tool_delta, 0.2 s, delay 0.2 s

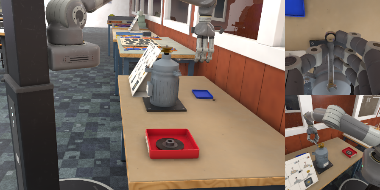R 308 235 1376, 0 100 -7, 6 -7 -100, 7, tips 0 -19 175, 30 12 178, 0 11 178, -30 13 178. Base. Camera 488, 1 31 95, 100 -4 0

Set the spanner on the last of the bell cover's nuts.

R501523527500503462493t500518493i500489495m500493497r500489495 B500500500
